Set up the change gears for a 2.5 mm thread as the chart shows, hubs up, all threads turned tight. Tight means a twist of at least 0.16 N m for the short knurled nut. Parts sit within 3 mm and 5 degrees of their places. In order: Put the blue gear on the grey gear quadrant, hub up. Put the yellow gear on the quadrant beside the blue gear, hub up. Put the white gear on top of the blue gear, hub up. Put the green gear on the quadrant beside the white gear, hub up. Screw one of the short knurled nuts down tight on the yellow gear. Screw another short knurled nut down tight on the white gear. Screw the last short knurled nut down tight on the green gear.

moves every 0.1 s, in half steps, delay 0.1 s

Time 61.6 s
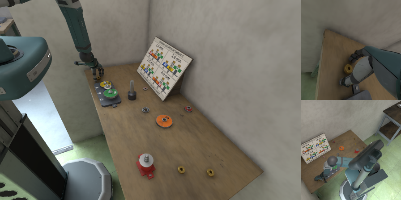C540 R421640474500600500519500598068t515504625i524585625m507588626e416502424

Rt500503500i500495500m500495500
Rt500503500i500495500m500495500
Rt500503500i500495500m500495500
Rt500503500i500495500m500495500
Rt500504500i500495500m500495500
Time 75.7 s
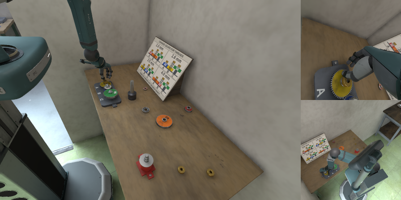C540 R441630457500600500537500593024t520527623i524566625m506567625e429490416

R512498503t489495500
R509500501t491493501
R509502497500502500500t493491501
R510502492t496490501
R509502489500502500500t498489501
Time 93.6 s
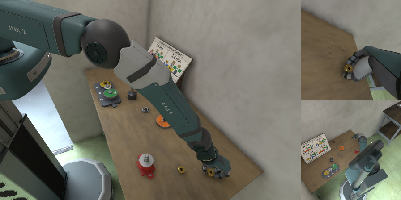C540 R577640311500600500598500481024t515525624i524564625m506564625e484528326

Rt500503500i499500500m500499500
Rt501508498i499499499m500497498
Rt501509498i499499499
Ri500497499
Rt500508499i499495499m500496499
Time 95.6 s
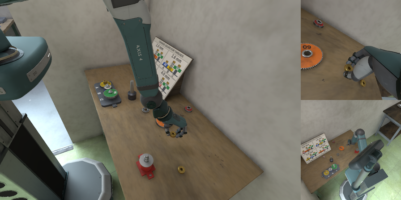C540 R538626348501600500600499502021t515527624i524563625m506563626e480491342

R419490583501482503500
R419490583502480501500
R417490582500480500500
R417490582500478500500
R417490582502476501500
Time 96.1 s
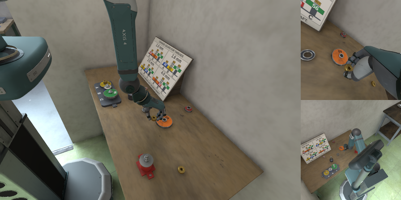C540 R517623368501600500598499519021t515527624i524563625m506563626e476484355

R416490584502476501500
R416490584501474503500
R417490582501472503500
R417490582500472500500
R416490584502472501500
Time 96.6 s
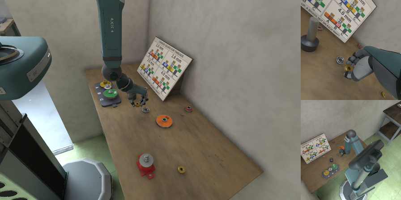C540 R496621388500600499592500540021t515527624i524563625m506563626e469480370

R416488584502470501500
R416488584500468500500
R414490583500468500500
R414490583502468501500
R416492584502468501500
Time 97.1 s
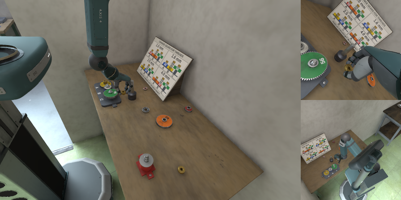C540 R475618408501600500577500564021t515527624i524563625m506563626e458477387

R414496583502468501500
R419504579502470501500
R427508571500472500500
R437510559500476500500
R448510550500482500500
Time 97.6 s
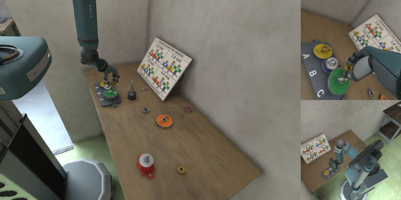C540 R455618427501600500557500582021t515527624i524563625m506563626e444477401

R462508535502488501500
R475504524500492500500
R487502513500496500500
hold
hold
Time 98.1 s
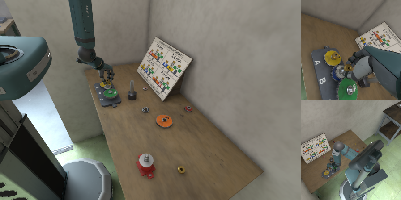C540 R449620433500600500550500587021t515527624i524563625m506563626e437479406

hold
R498510499500500500500t500510498i498494498m500495498
R498520499
R499522497
R499518497
hold
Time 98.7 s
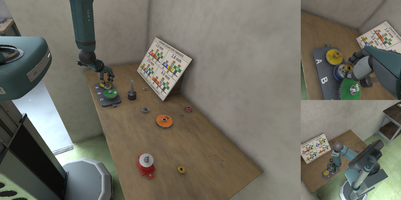C540 R448624433500600500550500587021t515527624i524563625m506563625e438482408

hold
R501502498
hold
Rt500508498i500496499m500496499
R503502502t500503500i500499500m500499500
R506500506t500499500i500501500m500501500
R506498509t500497500i499504500m500504500
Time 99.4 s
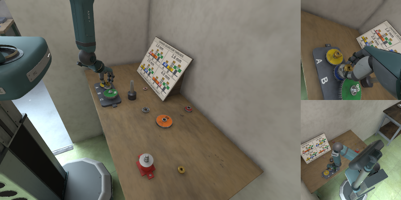C540 R448624434500600500550500587022t515526625i524563625m506563625e438483408

R507498512t500497500i500505500m500506500
R504498512
R498498513500498500500t500501499
R496498514t500503499i500501500
R494498513500496500500t500505499
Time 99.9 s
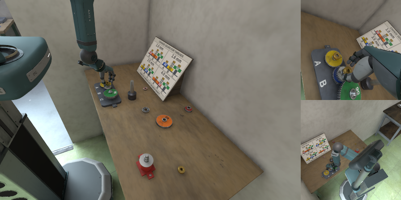C540 R449624436500600500549500587036t514517625i524568625m506569625e438483408

R494500513t501507499
R496500514t501508499
R502498516t502509499
R503498517501498498500t501510499
R505498518
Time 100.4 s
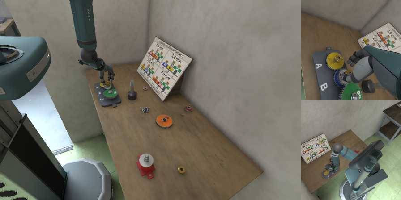C540 R448624438500600500548501588037t516516625i524568625m506569625e436483409

R505500518t498512498
R509500515t497512498
R511500512t495511498
R512498508500502500500t493508498
R513498506t491504499
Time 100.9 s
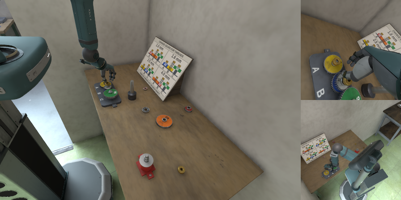C540 R449624442500600500547500588026t521527623i524568625m506569625e436483409

R511500505t491500500
R509502504500500500500t491496501
R508502498500502500500t493494501
R511502495t495492501
R510502492500502500500t496491501
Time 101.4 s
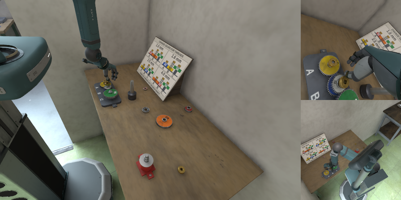C540 R452624443500600500549500587023t513530623i524568625m506569625e437483409

R510502492500502500500t497489502
R508502491500504500500t498488502
R506502487t499488502
R504502483t500488501
R502502482500502500500t501488501
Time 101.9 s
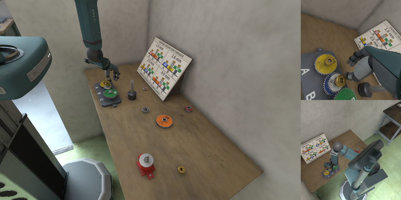C540 R455623442500600501551499586028t511526624i524568625m506569625e439483408

R499502483t502487501
R498502482499502502500t503487501
R495502482t505486501
R493502481t507487501
R492502483t508490501
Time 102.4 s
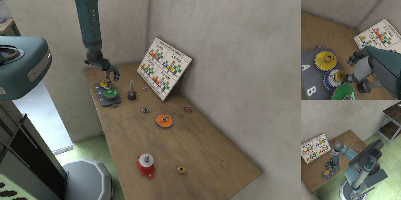C540 R455624439500600500553500585034t509519624i524568625m506569625e440483407

R493500486t510494501
R493500488t510499501
R494500491t509503500
R492500494t506506500
R491500496500498500500t504508500
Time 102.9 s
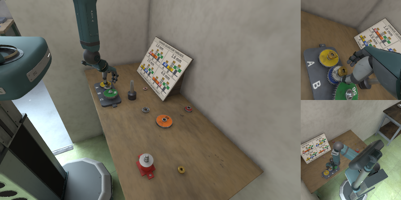C540 R453624436500600500552500585042t517511625i524568625m506569625e440483407

R488500497t503509500
R488500499500498500500t501510499
R489500502500498500500t501509499
R491500506500496500500t500509499
R491500511t501509499
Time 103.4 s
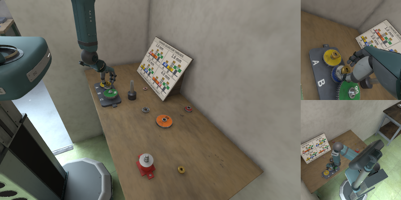C540 R450624435500600500551500586036t517517625i524568625m506569625e439483408

R491500511500498500500t501509499
R491498511500498500500t501510499
R494498513501498498500
R499500516501498498500t500510498
R501500517501498498500
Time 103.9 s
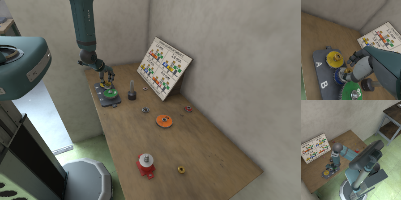C540 R448624437500600500548500588035t517519625i524568625m506569625e437483409

R501498517500498500500t499511498
R502498516500498500500t497511498
R505500515t496510498
R508500513t494508498
R511498512
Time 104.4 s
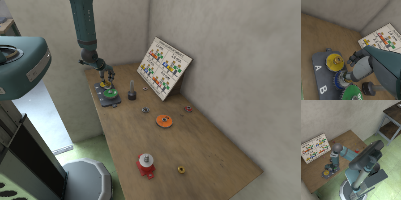C540 R448624440500600500547500588029t520525624i524568625m506569625e436483410

R511500509500500500500t492503499
R511500509t491502500
R512500508500500500500t490499500
R512500503500502500500t490496501
R511500498t492494501
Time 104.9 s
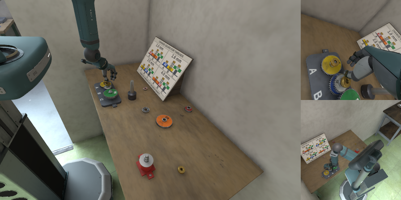C540 R451624443500600500548500588023t515530623i524568625m506569625e437483409

R509502497500502500500t494492501
R511502495500502500500t495490501
R509502494500502500500t497489501
R508502491500502500500t498488501
R506502487500502500500t499488501
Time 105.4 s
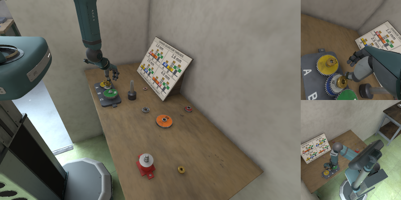C540 R454624443500600500550500586026t511527623i524568625m506569625e438483409

R505502484500502500500t500488501
R504502483500504500500t501487502
R502502482t502486502
R498502482t503486502
R495504482t505487501
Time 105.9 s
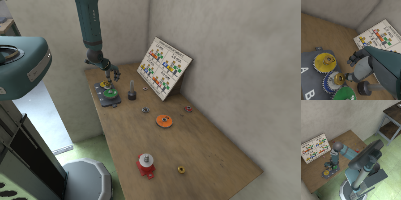C540 R456624440500600501552499585030t510523624i524568625m506569625e440483408

R493504481499502502500t507488501
R495502482t509490501
R497502486t510495501
R493500488500500500500t510499500
R491500489t510503500
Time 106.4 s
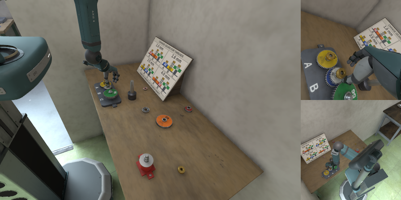C540 R454624437500600500553500585043t512511625i524568625m506569625e440483407

R491500492t508506500
R492500494500500500500t506508500
R491500496500498500500t504510499
R488500499t503510499
R489500502500498500500t502510499
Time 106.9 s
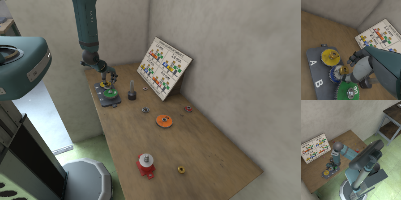C540 R451624435500600500552500586039t518515625i524568625m506569625e439483408

R489500505500496500500t501510499
R491500506t501510499
R491500506t501510499
Rt501510499
R499498504
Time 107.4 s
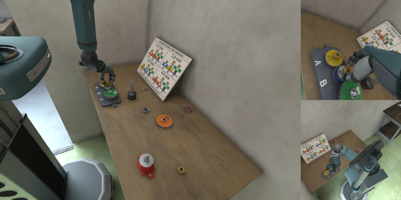C540 R449624435500600500550500587034t517519624i524568625m506569625e438484409

Rt501509498
Rt500509498
R501500506501498498500
R501498510t500509498
R498498513500498500500
R498498518500498500500t500510499
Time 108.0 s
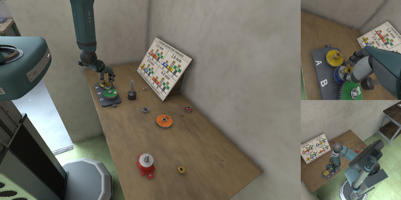C540 R448625436500600500549500587034t516520624i524568625m506569625e438484409

R498498518
R498498518501498498500t499511498
R503500517t498512498
R506500516
R509498515t496511498
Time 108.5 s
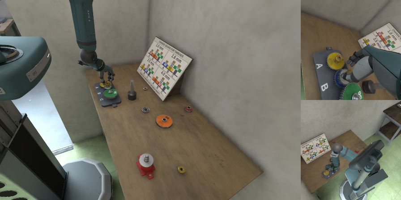C540 R447625439500600500548500588033t518521624i524568625m506569625e436484410

R509498515t494510498
R507500514t493507498
R508500510t491504499
R510500507t491500500
R512498503500502500500t492497500
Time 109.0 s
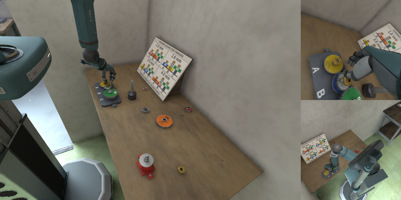C540 R449625442500600500548500588023t518531623i524568625m506569625e436484410

R513498502t493494501
R512500500500502500500t494492501
R511502498t495491501
R509502494500502500500t497490501
R508502491500502500500t498490501
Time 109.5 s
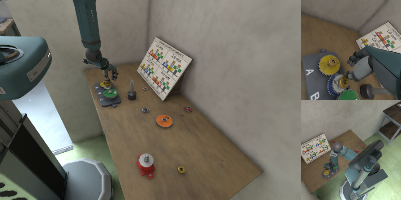C540 R452624443500600500549500587025t512529623i524568625m506569625e438484409

R509502489500502500500t499489501
R508502488500504500500t499488501
R506502487t500487501
R501502484t501487501
R500502481t502487502
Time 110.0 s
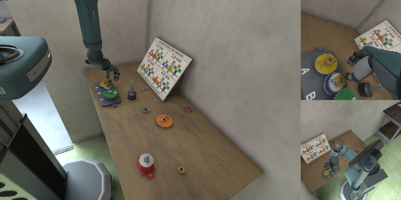C540 R455624442500600501552499586028t512526623i524568625m506569625e439484408

R499502480499502502500t503486502
R499502480
R495502482500502500500t506487501
R494502484t507490501
R493502486t508494501
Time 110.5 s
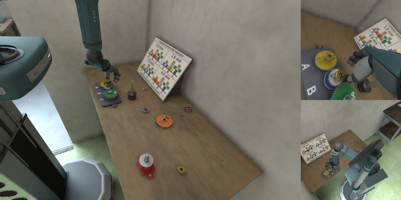C540 R455624438500600500553500585037t509517624i524568625m506569625e440484407

R492502487t509498501
R493500488t509502500
R494500491t507505500
R492500494500500500500t504507500
R489500498500498500500t502508500
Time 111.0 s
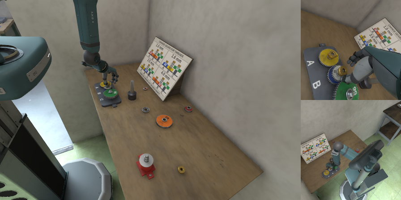C540 R453625435500600500553499585042t518512625i524568625m506569625e440484407

R488500499t501509499
R488500499500498500500t501509499
R488500499500498500500t501509499
R489498502500496500500t501509499
R490498508
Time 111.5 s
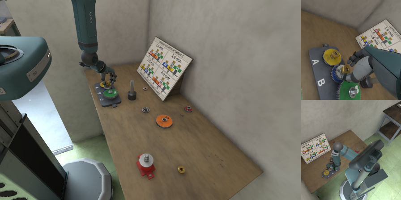C540 R450625435500600500551500586035t516518625i524568625m506569625e439484408

R492500512500498500500t501507499
R492500512500498500500t500507499
R494500513500496500500t501508499
R494500513t501508498
R496500514500498500500t500508498
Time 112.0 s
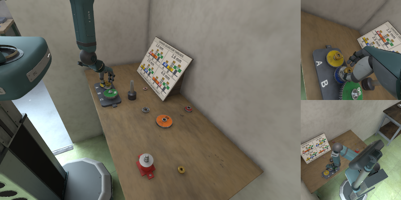C540 R448625436500600500549500587034t516520624i524568625m506569625e437484409

R500498514500498500500t500508498
R502498516t499508499
R503500517
R503500517500498500500t497508499
R505500515t496507499
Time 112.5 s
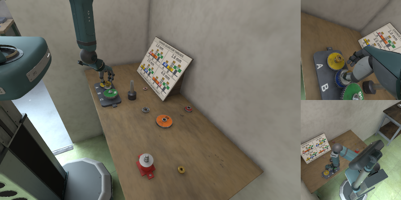C540 R447625439500600500547500588031t518522624i524568625m506569625e436484410

R506498513499496497500t495505499
R508500510499492494500t494503499
R509500508497492493500t494500499
R511500509497492493500t492500500
R511500512497492493500t490500500
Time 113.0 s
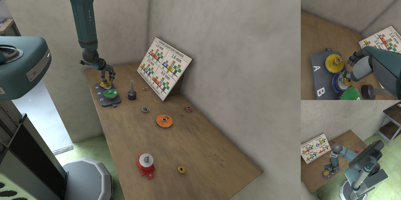C540 R448625442502600499544500590028t520526623i524568625m506569625e436484410

R512500508497492493500t488500500
R510502499497492493500t489497500
R508502496497492493500t492494500
R508502496497492493500t495492500
R508502496497494493500t497490501
